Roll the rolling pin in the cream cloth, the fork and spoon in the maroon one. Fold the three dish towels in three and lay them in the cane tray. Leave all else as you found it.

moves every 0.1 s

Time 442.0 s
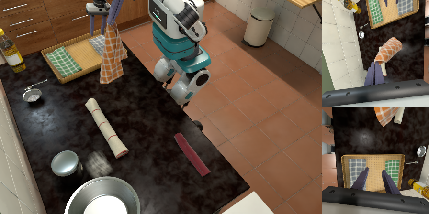C550 R409731584477597488414474456050e416678663 L445667513458587474573550546002e529644490

B500500551
B500500538
B500500521
R499500501
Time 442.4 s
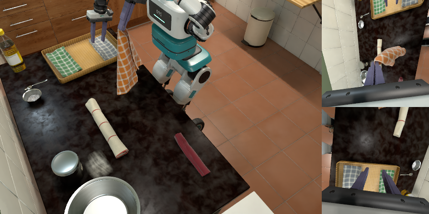C550 R413731567479597485421474444050e410678649 L459667501462587468566550556002e542644491

L499500501
L499500501
hold
hold
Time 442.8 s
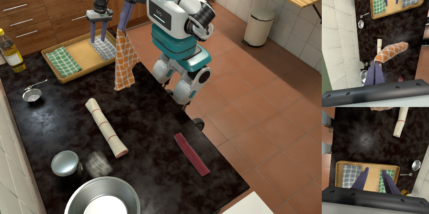C550 R413731567479597485421474444050e410678650 L458667502462587468566550556002e542644491

hold
hold
hold
hold
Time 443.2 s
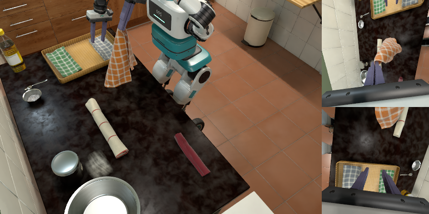C550 R413731567479597485421474444050e410678650 L458667502462587468566550556002e542644491

hold
hold
hold
hold
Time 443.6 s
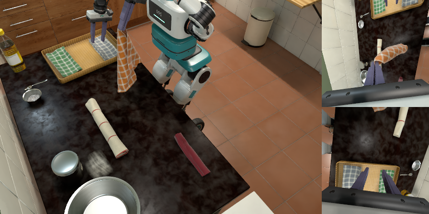C550 R413731567479597485421474444050e410678650 L458667502462587468566550556002e542644491

hold
hold
hold
hold
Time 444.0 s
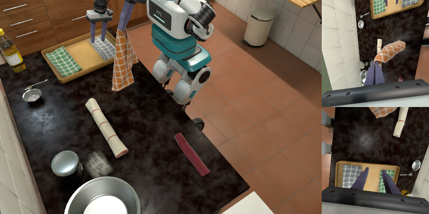C550 R413731567479597485421474444050e410678650 L458667502462587468566550556002e542644491

hold
hold
hold
hold
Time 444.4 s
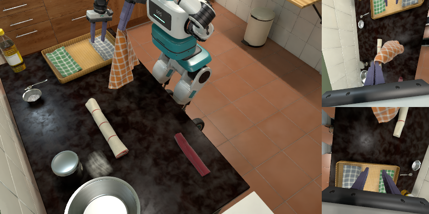C550 R413731567479597485421474444050e410678650 L458667502462587468566550556002e542644491

hold
hold
hold
hold
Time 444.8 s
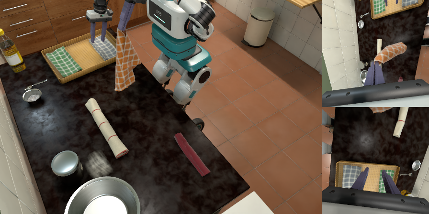C550 R413731567479597485421474444050e410678650 L458667502462587468566550556002e542644491

hold
hold
hold
hold
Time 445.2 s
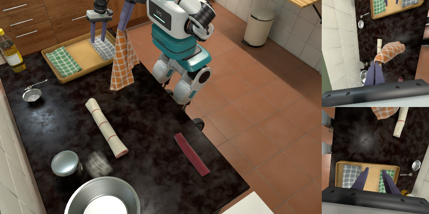C550 R413731567479597485421474444050e410678650 L458667502462587468566550556002e542644491

hold
hold
hold
hold
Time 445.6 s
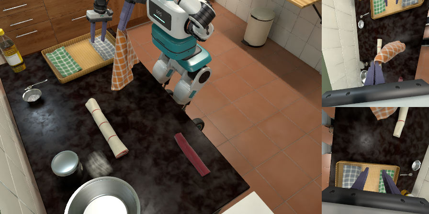C550 R413731567479597485421474444050e410678650 L458667502462587468566550556002e542644491

hold
hold
hold
hold
